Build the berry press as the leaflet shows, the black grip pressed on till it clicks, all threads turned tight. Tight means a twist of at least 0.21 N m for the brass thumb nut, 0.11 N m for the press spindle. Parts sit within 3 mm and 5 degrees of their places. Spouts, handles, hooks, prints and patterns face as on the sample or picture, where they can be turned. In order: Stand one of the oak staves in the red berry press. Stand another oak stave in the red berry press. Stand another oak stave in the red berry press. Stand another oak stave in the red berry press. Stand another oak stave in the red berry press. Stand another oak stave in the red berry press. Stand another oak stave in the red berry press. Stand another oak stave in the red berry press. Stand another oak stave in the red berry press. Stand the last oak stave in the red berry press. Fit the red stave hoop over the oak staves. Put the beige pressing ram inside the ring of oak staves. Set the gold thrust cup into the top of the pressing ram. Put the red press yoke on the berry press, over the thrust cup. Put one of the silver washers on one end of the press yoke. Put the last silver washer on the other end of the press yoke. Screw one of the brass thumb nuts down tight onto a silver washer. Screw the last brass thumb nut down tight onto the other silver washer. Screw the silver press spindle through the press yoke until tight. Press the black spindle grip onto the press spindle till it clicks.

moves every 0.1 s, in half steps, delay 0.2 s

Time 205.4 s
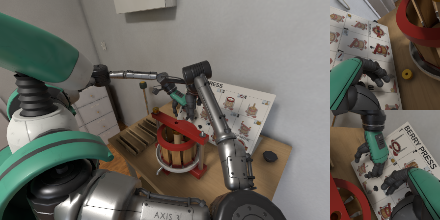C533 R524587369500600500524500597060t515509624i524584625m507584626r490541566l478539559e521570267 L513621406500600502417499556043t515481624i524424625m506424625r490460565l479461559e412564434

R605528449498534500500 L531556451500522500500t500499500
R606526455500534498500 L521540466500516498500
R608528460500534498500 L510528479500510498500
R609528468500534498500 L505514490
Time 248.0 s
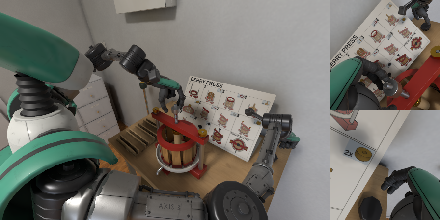C533 R599627355500600500588500548060t515509624i524584625m507584626r490541566l478539559e521580279 L502576362499600502411500455036t515478624i524427626m506426626r490460566l479461559e425535418

L520502544i500501500
L482502571
L453502552t496498500
L448502517e468494523
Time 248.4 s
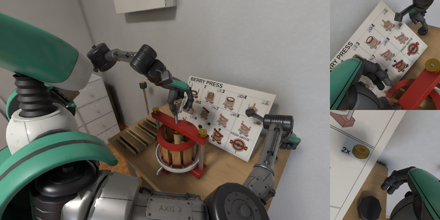C533 R599628354500600500588500548060t515509624i524584625m507584626r490541566l478539559e521580279 L505577366499600502410500456041t524485625i524429625m506429625r490460566l479461559e425536419

L480502460t495494499
L521500426t499498500
L547500444t501500500i500501500
L547502492
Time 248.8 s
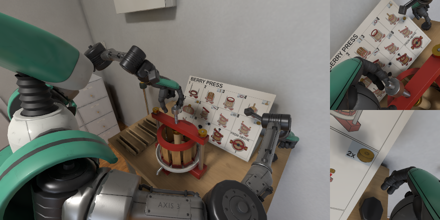C533 R599627355500600500588500548060t515509624i524584625m507584626r490541566l478539559e521580279 L500577364499600502411500455035t514477624i524426626m506427626r490460566l479461559e424535418

L518502546
L482502571e458508544
L453500552e450498544
L448500517t490492499
